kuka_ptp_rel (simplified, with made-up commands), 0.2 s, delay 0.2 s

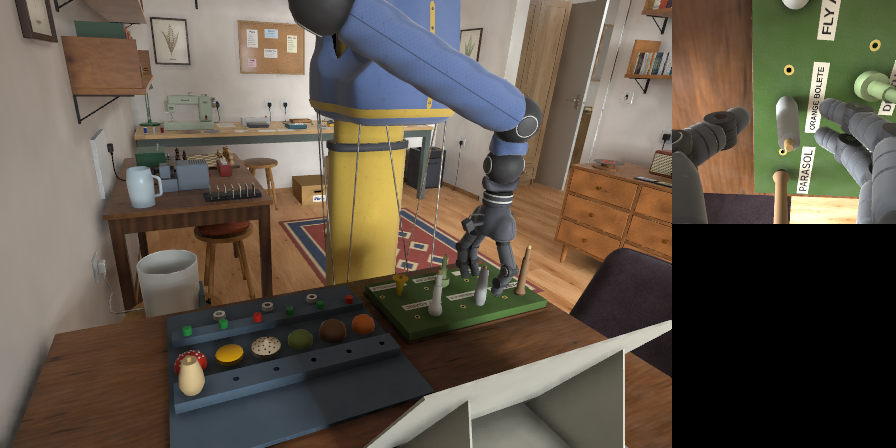R joints 86 27 -116 103 -63 -10 -16, 676 -90 850, -1 1 -100, -100 -1 1, 65, tips 0 -45 177, 15 43 178, -15 43 178. Torso joints 855. Base. Camera 1310 -721 1293, -86 35 -36, 37 93 3

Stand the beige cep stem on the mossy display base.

PTP_REL {A1 1.19, A2 3.72, A3 -0.71, A4 1.03, A5 0.30, A6 0.57, A7 -2.82}
GRIP(66.1)
SET_torso({t1 6.3})
